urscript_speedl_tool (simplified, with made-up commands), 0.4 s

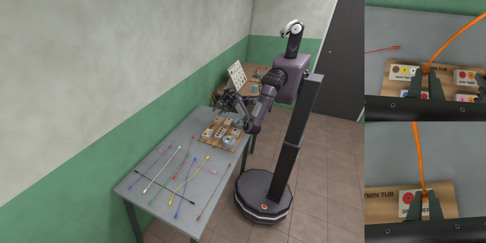R 311 992 1605, -53 79 31, 50 0 86, 11. L 230 848 1431, -47 84 27, 51 0 86, 11. Base. Camera 1095, -2 56 83, 100 4 0

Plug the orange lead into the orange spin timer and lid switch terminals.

right: speedl(in_tool([-0.012, -0.013, 0.019, 0.00, 0.00, 0.00]), a=5)
right: rq_move(241)
left: speedl(in_tool([0.000, 0.000, 0.000, 0.00, 0.00, 0.00]), a=5)
left: rq_move(255)
set_base([0.000, 0.000, 0.000])
